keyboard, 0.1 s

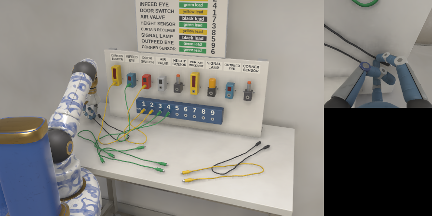R -386 755 1572, -7 100 7, -69 -10 71, 12, tips 0 27 100, 7 -1 142, -8 -1 142. Base. Camera 781, -1 41 91, 100 2 0

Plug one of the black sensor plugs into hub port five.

> a1 r14 s12 e3 x1
